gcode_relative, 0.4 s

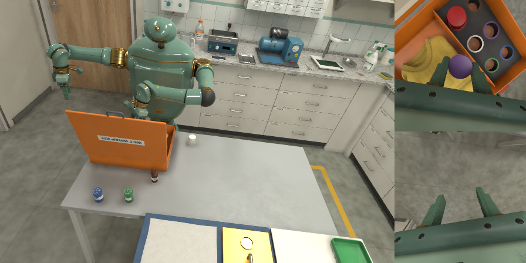R 364 -430 246, 1 0 -100, 94 33 1, 59. L 447 -81 153, 22 -30 -93, -80 -60 1, 41. Base. Camera 1436 226 941, -79 2 -62, -6 99 11

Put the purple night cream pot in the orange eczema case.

T2 G91 G1 X-16.1 Y-73.7 Z-18.0 A-0.2 B-0.1 C-11.5 S31.0
